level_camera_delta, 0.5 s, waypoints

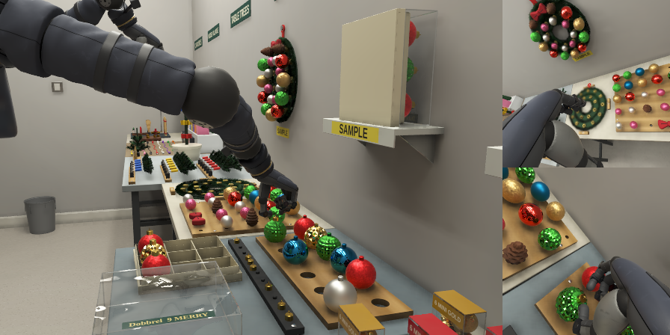R 62 315 1048, 0 100 -1, 81 0 59, 12, tips 17 28 107, 18 66 108, 6 43 74, -10 40 66, -21 39 60. L -292 -51 1285, 0 100 0, -73 0 -69, 96, tips 15 12 123, 21 -106 124, 4 -106 125, -13 -107 122, -28 -104 102. Base. Camera 377, 0 18 98, 100 0 0

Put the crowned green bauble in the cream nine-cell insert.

R499513500500495500501t500499500i500500500m500500499r500500500l500501499 L500500500 B500500500
